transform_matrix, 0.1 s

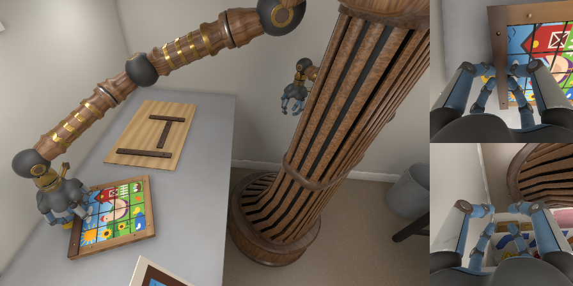R 265 -242 23, 0 0 -100, 1 100 0, 50, tips 0 -35 178, 35 0 179, 0 35 179, -35 0 179. L 225 953 46, 0 0 -100, 42 -91 0, 29, tips 0 25 176, 24 -6 176, 5 -24 175, -25 6 176. Base. Camera -362 755 785, 59 -41 -70, -56 -83 2
right matrix: -1.000 0.007 -0.004 0.265 0.007 1.000 0.002 -0.242 0.004 0.002 -1.000 0.023; gripper: 0.050; thumb: 0.000 -0.035 0.178; index: 0.035 0.000 0.179; middle: 0.000 0.035 0.179; ring: -0.035 0.000 0.179
left matrix: 0.908 0.418 0.000 0.225 0.418 -0.908 -0.003 0.953 -0.001 0.003 -1.000 0.046; gripper: 0.029; thumb: 0.000 0.025 0.176; index: 0.024 -0.006 0.176; middle: 0.005 -0.024 0.175; ring: -0.025 0.006 0.176
base: 0.000 0.000 0.000

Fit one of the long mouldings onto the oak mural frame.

right matrix: -1.000 0.007 -0.004 0.266 0.007 1.000 0.002 -0.242 0.004 0.002 -1.000 0.023; gripper: 0.049; index: 0.034 0.000 0.179; middle: 0.000 0.034 0.179; ring: -0.034 0.000 0.179
left matrix: 0.907 0.421 -0.002 0.225 0.421 -0.907 0.000 0.954 -0.002 -0.001 -1.000 0.044; gripper: 0.014; thumb: 0.000 0.020 0.173; index: 0.014 -0.002 0.171; middle: 0.001 -0.015 0.171; ring: -0.016 0.002 0.171
